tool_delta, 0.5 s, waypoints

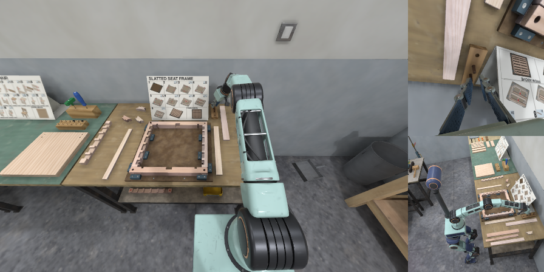R 80 600 830, -26 86 43, -85 0 -52, 22. Base. Head 0 49. Camera 688, 0 75 66, 100 0 0

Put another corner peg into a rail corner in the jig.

R511500520499500499500 B500500500 E500499
